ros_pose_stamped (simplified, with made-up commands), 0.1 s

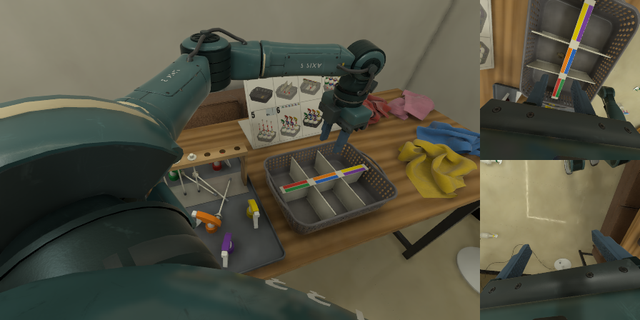R 362 -314 1120, 0 0 -100, 0 100 0, 110. L 551 254 998, -1 1 -100, -29 -96 -1, 42. Base. Head 50 45. Camera 81 63 1381, 45 54 -71, 77 -64 0
right_pose: {position: {x: 0.3625, y: -0.3143, z: 1.1196}, orientation: {x: 0.000, y: 1.000, z: 0.000, w: 0.000}}
right_gripper: {position: 0.1100}
left_pose: {position: {x: 0.5507, y: 0.2538, z: 0.9977}, orientation: {x: -0.989, y: 0.148, z: 0.004, w: 0.004}}
left_gripper: {position: 0.0422}
base: {forward: 0.0000, left: 0.0000, turn_left: 0.000}
head: {pan: 0.872, tilt: 0.787}

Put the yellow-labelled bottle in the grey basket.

right_pose: {position: {x: 0.3629, y: -0.3146, z: 1.1192}, orientation: {x: 0.000, y: 1.000, z: 0.000, w: 0.000}}
left_pose: {position: {x: 0.5511, y: 0.2535, z: 0.9974}, orientation: {x: -0.989, y: 0.148, z: 0.004, w: 0.004}}
base: {forward: 0.0151, left: -0.0183, turn_left: 0.073}
